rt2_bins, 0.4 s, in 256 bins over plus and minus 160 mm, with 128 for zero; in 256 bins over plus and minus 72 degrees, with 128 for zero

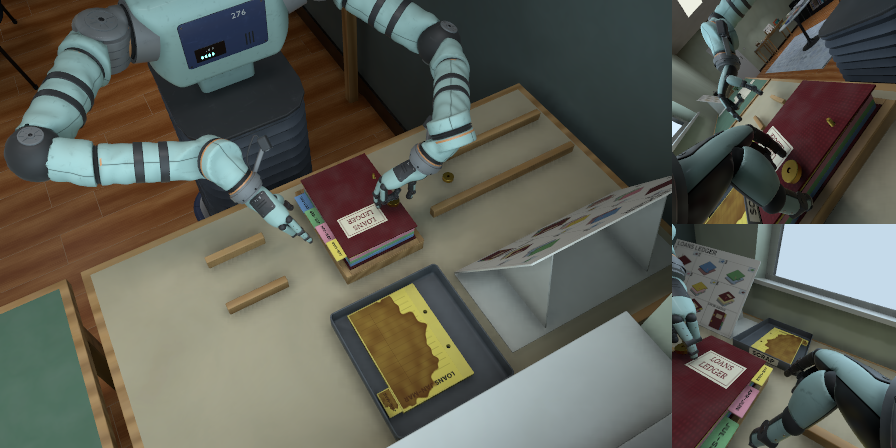R 533 -39 906, 0 50 -87, 100 0 0, 51, tips 13 -4 105, 12 82 106, 5 37 62. L 554 161 873, -1 -1 -100, 15 99 -1, 36, tips 13 -6 104, 13 -72 106, 6 -36 62. Base. Camera 1136 -219 1809, -52 22 -83, 46 89 -5

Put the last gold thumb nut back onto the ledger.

0 128 128 128 128 128 128 95 128 128 128 128 128 128 128 128 128 124 141 145 129 128 145 142 128 128 128 128 128 128 128 128 128 128 128 128
